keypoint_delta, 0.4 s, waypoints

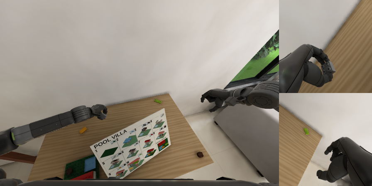R 370 418 299, -1 100 0, -26 0 97, 32, tips 15 15 125, 15 79 126, 6 44 75, -10 40 66, -22 39 59. L -259 598 336, 0 100 1, -15 1 -99, 26, tips 15 -26 124, 24 -67 125, 6 -67 125, -10 -42 56, -22 -42 51. Base. Head 0 47. Camera 729, 0 73 68, 100 0 0

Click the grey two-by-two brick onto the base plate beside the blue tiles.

R500500500498499503500499495t500500500i500499500m500500500r500500500l500500499 L458500474499501515501501484t501481495i499509498m499510496r500500500l500500500
